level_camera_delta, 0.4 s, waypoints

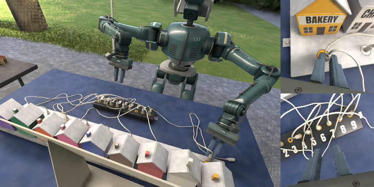R -85 426 653, -11 98 -18, -89 -1 45, 24. L 323 537 311, -40 73 -55, -81 0 59, 10. Base. Camera 597, 4 62 79, 100 -7 0

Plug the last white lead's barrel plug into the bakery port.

L502500490500499500490 B500500500
